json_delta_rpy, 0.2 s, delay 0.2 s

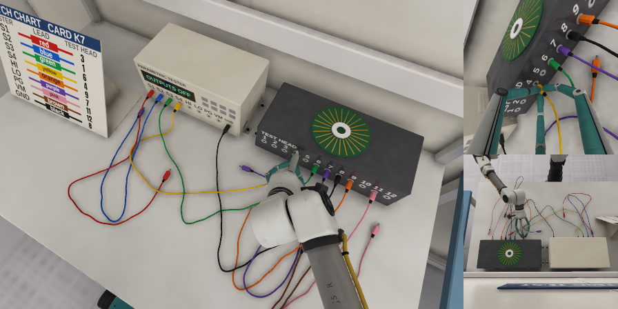R 733 -291 58, 76 6 -65, -65 -5 -76, 7, tips 0 -6 198, 10 5 199, -10 5 198. Base. Camera 386 -288 724, 40 21 -89, 47 -88 0

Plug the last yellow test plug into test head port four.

{"arm": {"position": {"x": 0.5, "y": 0.4, "z": -0.4}, "grip": 0.00}}
